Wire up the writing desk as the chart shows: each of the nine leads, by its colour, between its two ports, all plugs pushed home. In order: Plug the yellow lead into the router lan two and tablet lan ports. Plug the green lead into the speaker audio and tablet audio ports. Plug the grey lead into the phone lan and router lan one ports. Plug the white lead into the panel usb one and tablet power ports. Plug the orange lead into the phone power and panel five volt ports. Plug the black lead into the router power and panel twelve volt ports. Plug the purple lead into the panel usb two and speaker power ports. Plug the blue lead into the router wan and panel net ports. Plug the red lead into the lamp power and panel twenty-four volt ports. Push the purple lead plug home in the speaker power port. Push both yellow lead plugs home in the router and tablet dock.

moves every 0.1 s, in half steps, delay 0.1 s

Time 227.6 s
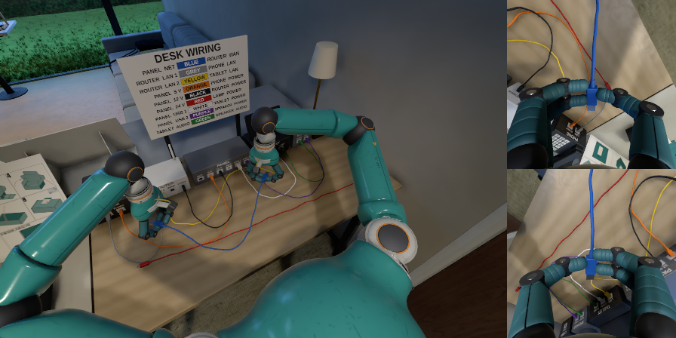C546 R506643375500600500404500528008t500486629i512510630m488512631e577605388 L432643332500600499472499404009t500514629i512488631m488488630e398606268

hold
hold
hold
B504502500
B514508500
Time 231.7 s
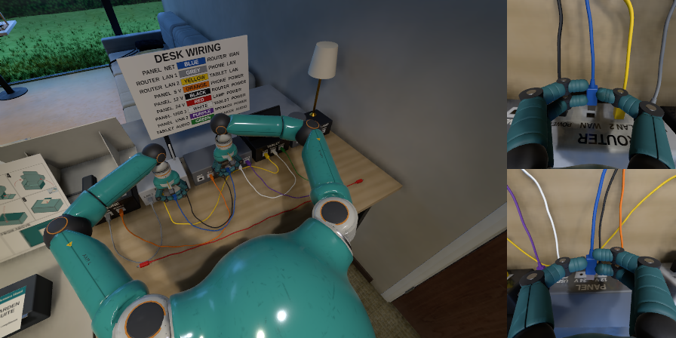C546 R472667405501600500412501453008t500486629i512509630m488512630e545620406 L420681383503600499411502454009t500515629i512488631m488488630e384626317

hold
R500500500
hold
hold
L502500499
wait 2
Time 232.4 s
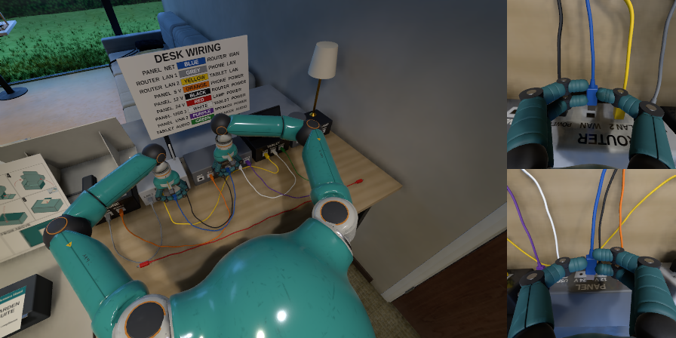C546 R472667405500600501412501452008t500486629i512509630m488512630e545620406 L421681383503600500411502454009t500515629i512488631m488488630e384626317

hold
L497500505
L495500509500502500500
L493500513
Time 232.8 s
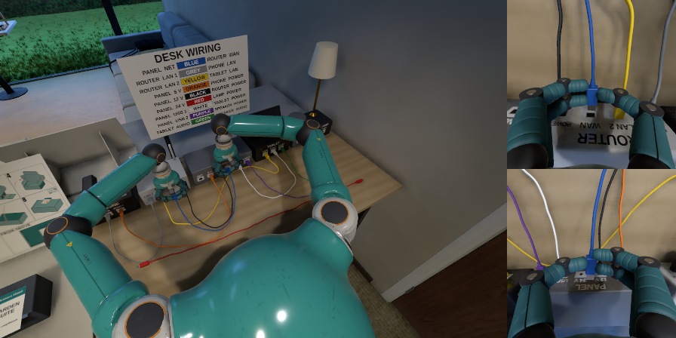C546 R472666405500600501412501452008t500486629i512509630m488512630e545620406 L420681383503600499411502454009t500515629i512488631m488488630e384627317

L494500515
L495500514
L494502515
L494504512
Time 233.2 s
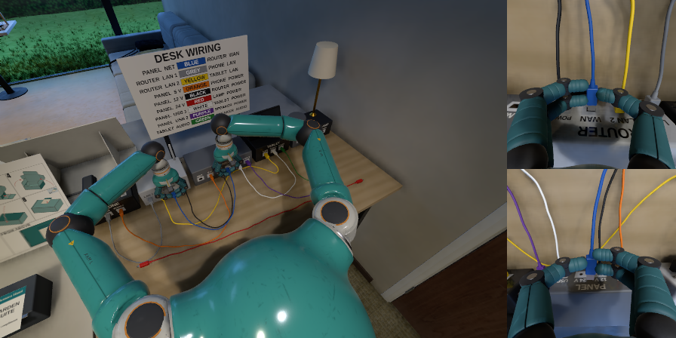C546 R472666405500600501412501452008t500486629i512509630m488512630e545620406 L419680386503600500411502454009t500515629i512488631m488488630e385626318

hold
L497504502
hold
L495504504
L495504509
L490504516
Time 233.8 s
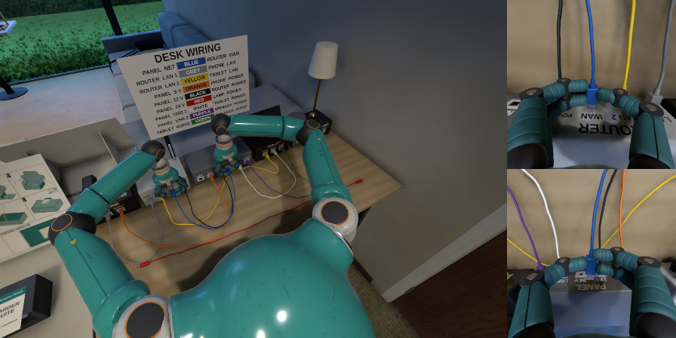C546 R472666405500600501412501452008t500486629i512509630m488512630e545620406 L419680387503600499411502454009t500515629i512488630m488488630e386627319

L488504520
L486504521
L486506521t500486490i500512493
R498502504497498500500 L488506517
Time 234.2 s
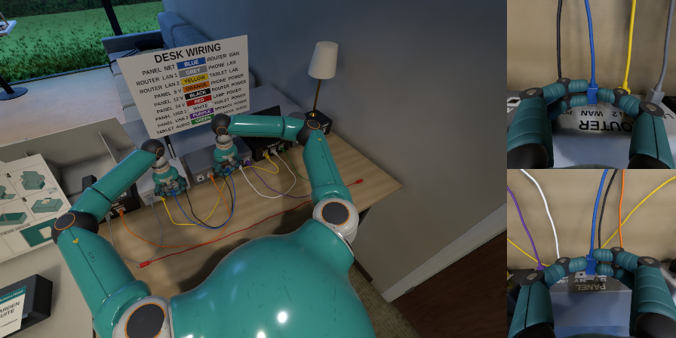C546 R472666405500600501412501452008t500486629i512509630m488512630e545620406 L418680388503600499411502455009t500515629i512488630m488489630e387627320

L492506509
R498504504 L497504502
L495504504
L493504508
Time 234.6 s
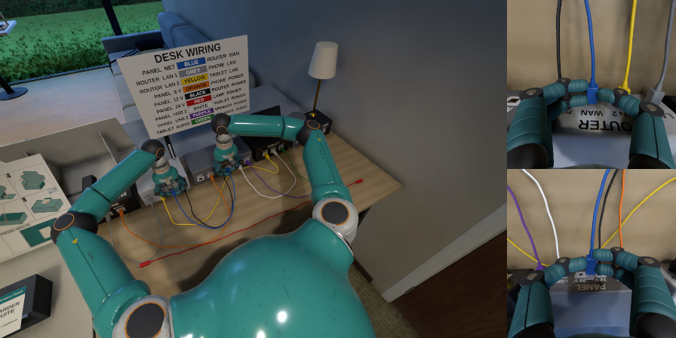C546 R472666405500600500412500452008t500486629i512509630m488512630e545621406 L418680388502600500411502454009t500515629i512488630m488488630e387627320

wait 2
L495504509
hold
Rt500514492i500491495m500485489 L493504511503500500500
L491504512508500504500
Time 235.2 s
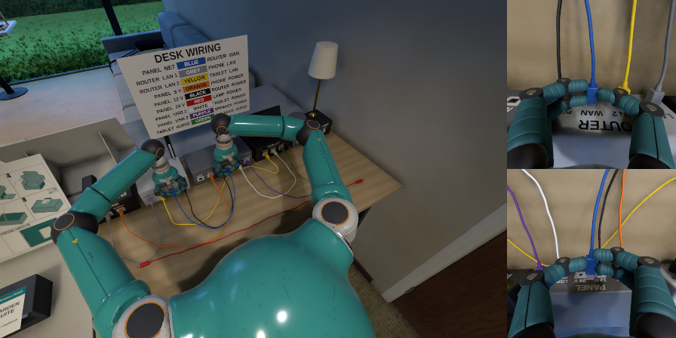C546 R472666405500600500412500452008t500486629i512509630m488512630e545621406 L418680388503600499411502454009t500515629i512488630m488488630e387627320

L490504516512498506500
L488504520
L486504521504500502500
L486504521
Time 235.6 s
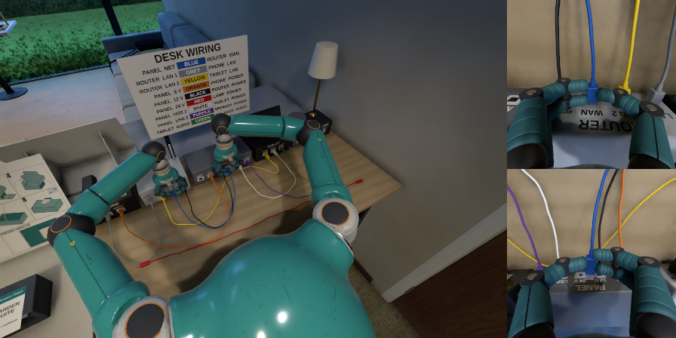C546 R472666404500600500412500452008t500486629i512509630m488512630e545621406 L418681388500600504411502454009t500515629i512488630m488488630e386627318

L486504518503500500500
L492504509
L496504501e495494494
L497502502
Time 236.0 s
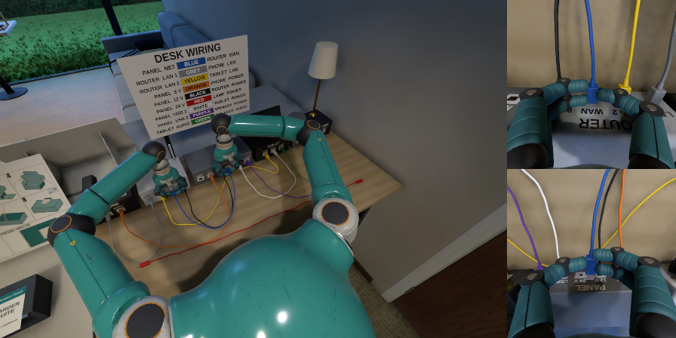C546 R472666405500600500412500452008t500486629i512509630m488512630e545621406 L418681389499600505411502454009t500515629i512488630m488488630e386627318

L495502507
hold
hold
hold
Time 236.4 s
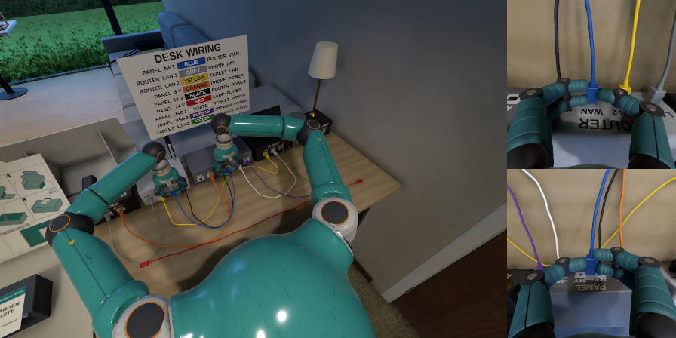C546 R472666405500600500412500452008t500486629i512509630m488512630e545621406 L418681389499600505411502454009t500515629i512488630m488488630e385626318

L493502511506500501500
L491502515510500503500
L488502517
L488502520
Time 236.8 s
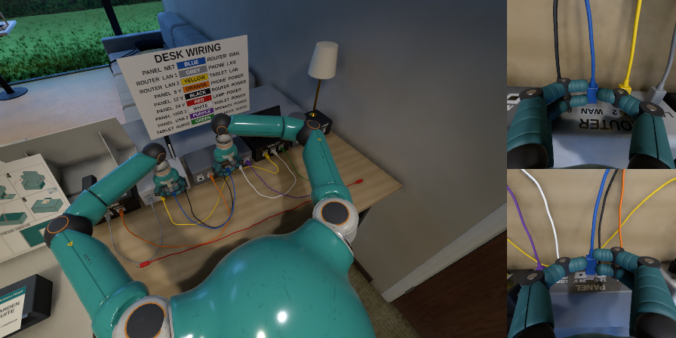C546 R472666405500600500412500452008t500486629i512509630m488512630e545621406 L418681389498600508411502454009t500515629i512488630m488488630e385626317

L488502520
L490502516
L495502507
L499502498
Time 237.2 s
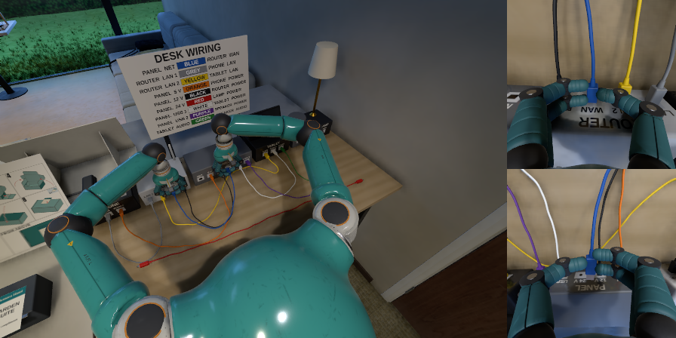C546 R472666405500600500412500452008t500486629i512509630m488512630e545621406 L417681389498600509411502454009t500515629i512488630m488488630e385626317

hold
L497504502502500499500
hold
hold
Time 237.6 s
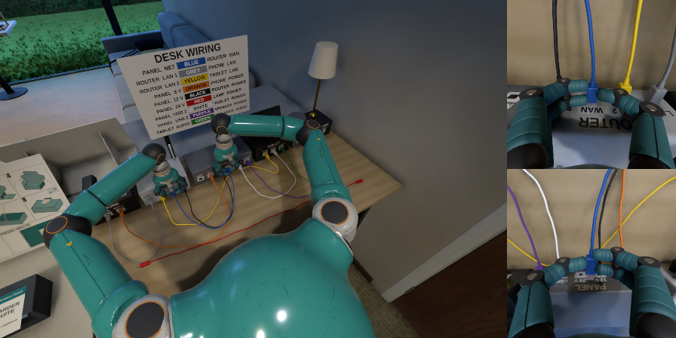C546 R472666405500600500412500452008t500486629i512509630m488512630e545621406 L417681389497599510411502454009t500515629i512488630m488488630e384626317

hold
Lt500489493i500509495m500509495
Lt500496498i500503499m500503499
Lt500501500i500499500m500499500
Lt500502500i500498500m500498500
Lt500504500i500497500m500497500
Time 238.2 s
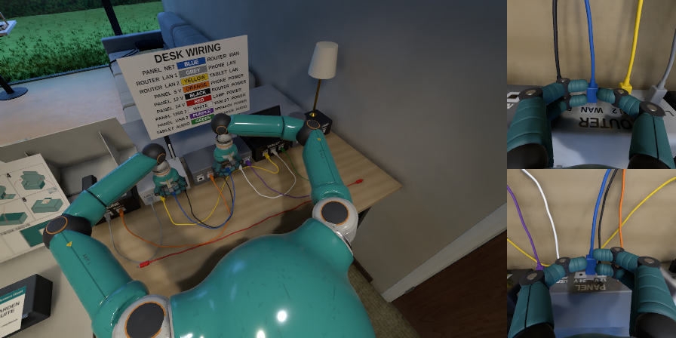C546 R472666405500600500412500452008t500486629i512509630m488512630e545621406 L417680389497599510411502455011t500515629i512487631m488487631e384626317

Lt500505500i500496500m500496499
L497504502t500507501i500493500m500493500
Rt500513492m500484488 Li500493500m500493500
Lt500506501i500496500m500493500
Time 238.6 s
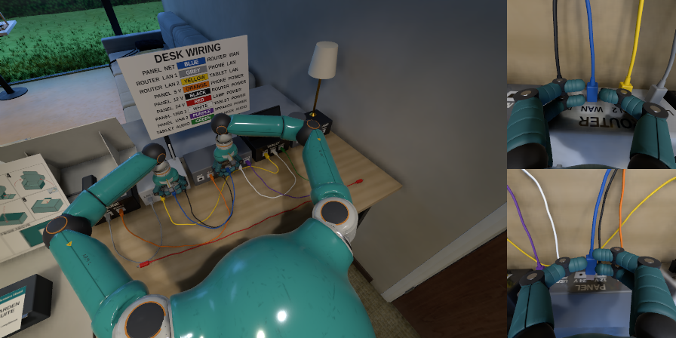C546 R472666405500600500412500452008t500486629i512509630m488512630e545621406 L417680390497599510411502454019t500519629i512482630m488483630e384626317

Lt500504501i500499500
L498502501
L499486498i500501500m500497501
R497500500 L501466494t500502502
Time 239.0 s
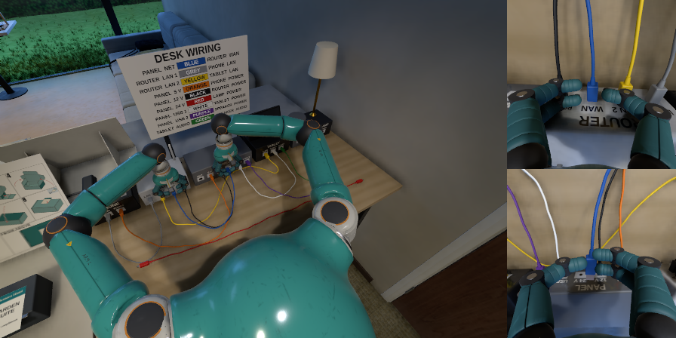C546 R472667405500600500412500452008t500486629i512509630m488512630e545621406 L417680390497599510411502454026t500522629i512480630m488479630e384626317

R488500491 L505442483t500499501m500499501
R475500481502498499500 L504430466500498500500t500497500m500502500
R458500469502496499500e458494495 L484434447m500503500e476462460
R446500461503494500500e445492492 L458446434e465466436
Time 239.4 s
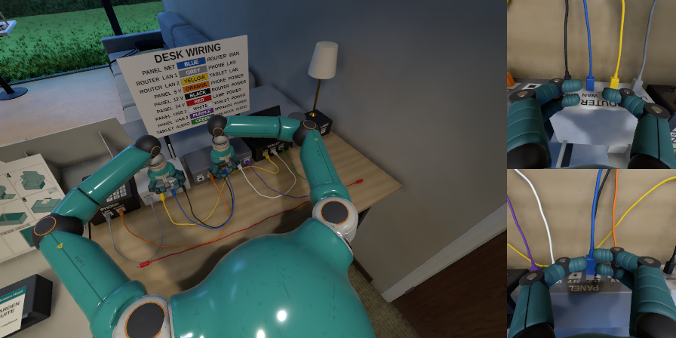C546 R468667402501600501413501451008t500486629i512509630m488512630e542621406 L418668384497599510411503454026t500522630i512480630m488478631e383621314

R435502452503492500500e435494488 L448458434499498498500
R427506453503490500500 L452468441
R436526474501490502500 L460478452
R449548497501492502500 L470482465
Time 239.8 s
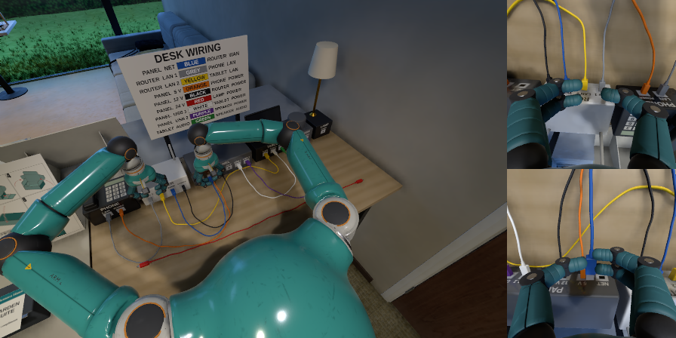C546 R454668393501600502416502445008t500486629i512509630m488512630e528620403 L407659371498599510412503453024t500521630i512480630m488480631e376615300

R467556513500494500500 L485490481
R480548520
R487532523
R490516520
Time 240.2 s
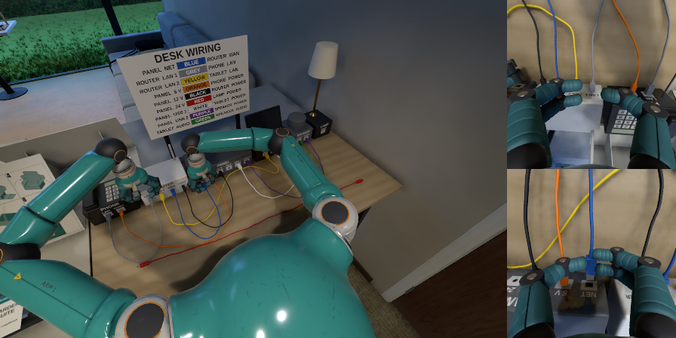C546 R447678396501600502418502442008t500486629i512509630m488512630e521625401 L404657367498599510412503453024t500521630i512480630m488480631e374614295

R496506511
hold
R500500500
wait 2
R497500505499500498500
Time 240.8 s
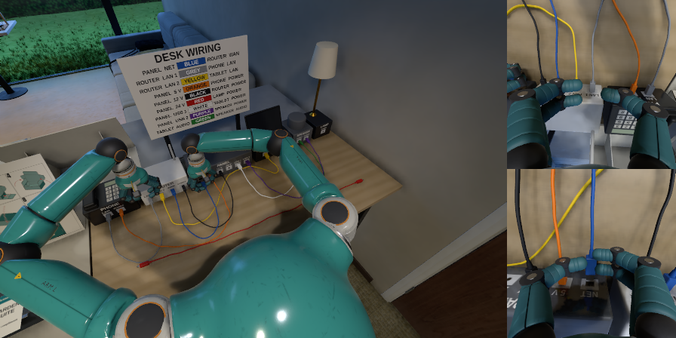C546 R446680398500600502418502443008t500486629i512509630m488512630e520627401 L404657367498600510412503453024t500521630i512480630m488480631e374614295

R493500508498500497500
R493500511
R494500512
R494500512
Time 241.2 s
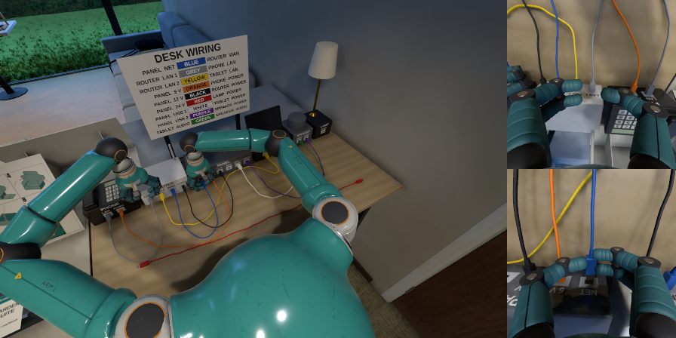C546 R445680399502600501418502443008t500486629i512509630m488512630e519627400 L404657367498600510412503453024t500521630i512480630m488480631e374614295

R494500512
R496500508 L500500500500498500500
hold
hold
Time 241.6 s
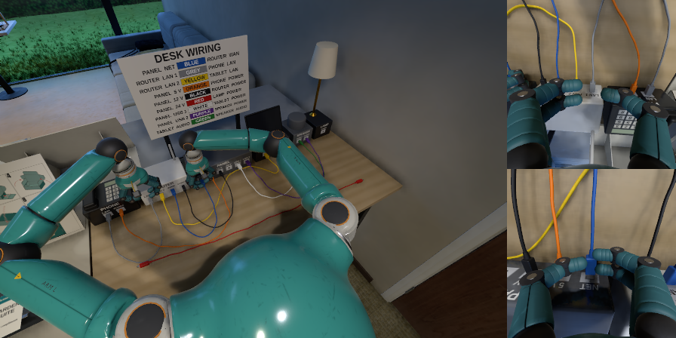C546 R444680401502600501418502443008t500486630i512509630m488512630e517627400 L404657367498599510412503452024t500521630i512480630m488480631e374614295

R495500509 L498502501
R491500517
R490500520
R489500521
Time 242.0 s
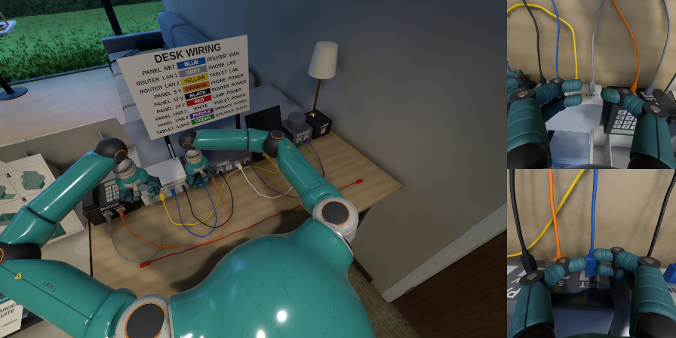C546 R444680402502600501418502442008t500486630i512509631m488512630e517627400 L404657367498599510412503452024t500521630i512480630m488480631e374614295

R491500517
Rt500515490i500489493m500487494
R499500506
R502500499
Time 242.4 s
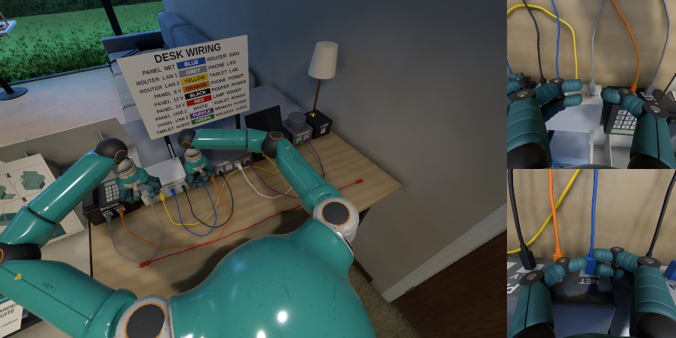C546 R443680403502600501418502442008t500485630i512509631m488511630e516627399 L404657367498599510412503452024t500521630i512480630m488480631e374614295

R500500500
R498500504
hold
hold
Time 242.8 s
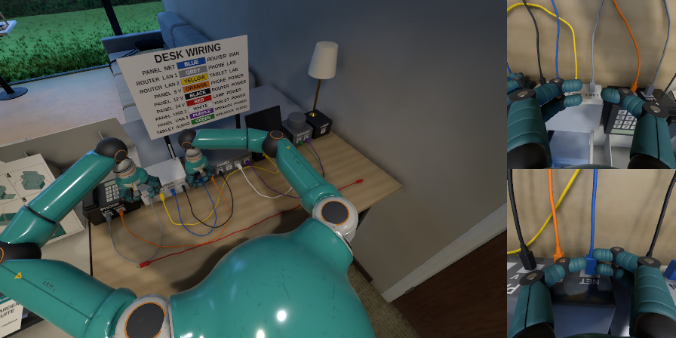C546 R443680403502600501418502443008t500486630i512509631m488512630e516627400 L404657367498599510412503452024t500521630i512480630m488480631e374614295

hold
Rt500508496i500494497m500493497 L493504501500494500500t500500499i500501500m500501500
R498498504t500500501i500499500m500499500 L486506498500486500500t500497498i500503499m500503499
R500484503t500498500i500502500m500501500 L482508496500480500500t500499500i500501500m500501500
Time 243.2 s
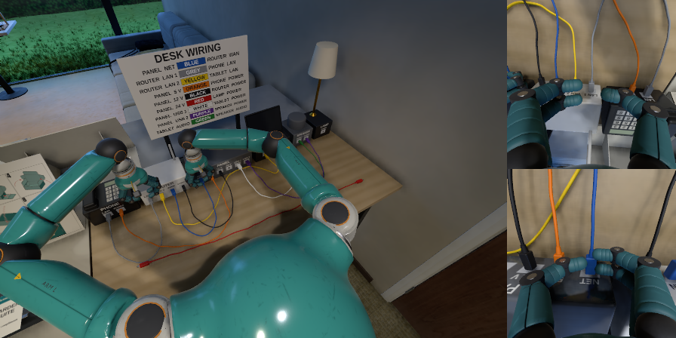C546 R443680403502600501418502442008t500486630i512509631m488512631e516627399 L403658367497599510414503449023t500521629i512481630m488480631e374615295

R502466499500502500500t500497500i500503500m500503500e504476499 L482508496500478500500t500496498i500504498m500504498
R510446490500508500500t500496499i500504499m500504499e511466501 L483510498500480500500t500500501i500501500m500501500
R524440481500516500500t500495500i500509500m500507500e521468507 L483508498500480500500t500497499i500503499m500503499
R549456497500526500500e545476515 L482510496500480500500t500501501i500498501m500499501
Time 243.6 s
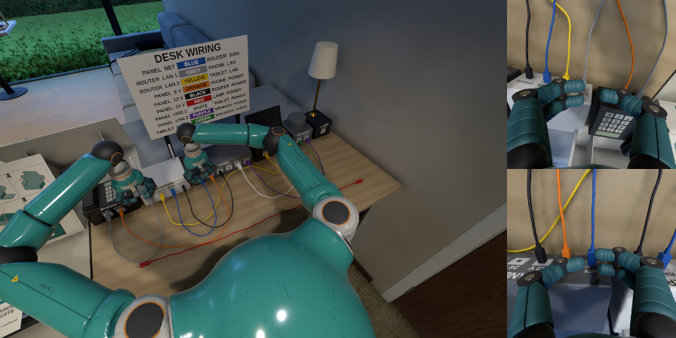C546 R445671402502600501416502446014t500482630i512512630m488515631e517623400 L399660366496599509423503437018t500518629i512484629m488483630e373615293

R573476519499532498500t500498500 L482508496500478500500
R583490531499534498500 L483506498500478500500i500498501
R586502535499534498500 L482512496498480501500
R584498536500534500500 L480508498500480500500
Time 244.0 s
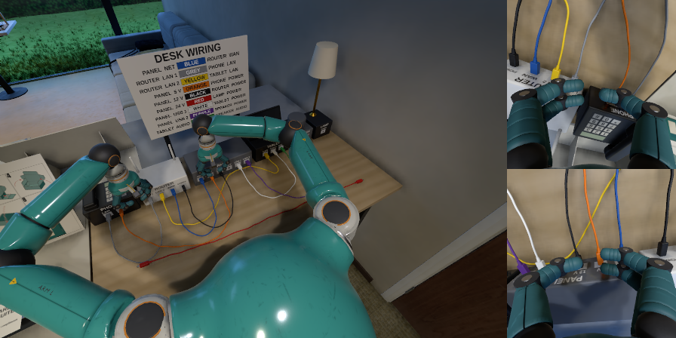C546 R460667406502600501406502467023t500479630i512519631m488519631e530620404 L396661366495600508434503425019t500519629i512482630m488483630e372615291

R585500537500534500500 L482508496500480500500
R585500537500534500500e585494505 L482508496500480500500
R585500537499534498500e578492500 L482508496500480500500
R584500536499534498500e573494496 L482508496500480500500
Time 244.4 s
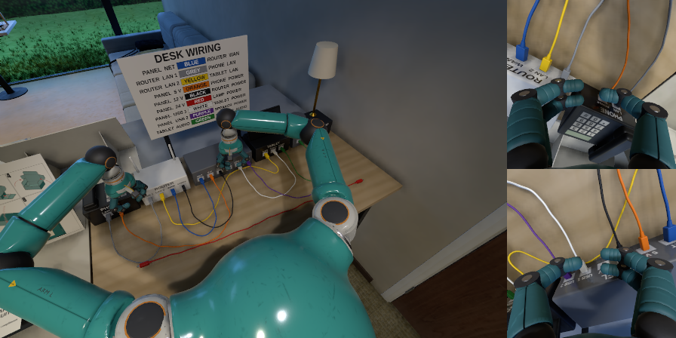C546 R479667414502600501400502493023t500479630i512519631m488519631e549619406 L391664365493600507446503416020t500519629i512482630m488482630e372616290

R582498537500534500500e575494492 L482508496500478500500
R578502535500532500500e570496488 L482510496500478500500
R570500531500528500500 L482508496500480500500
R560500524499522498500 L482510496498484501500
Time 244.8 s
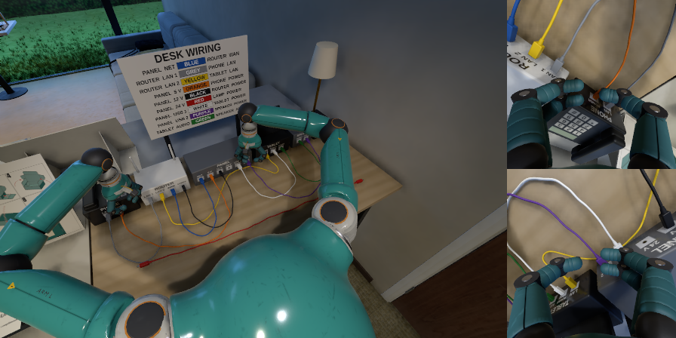C546 R496666422502600500402502517023t500479630i512519631m488519631e565618404 L387665364492599507461503408020t500519629i512482630m488482630e371617289

R545498518499514498500 L483508498500490500500
R524500511500508500500 L489504499500496500500
hold
L500500500
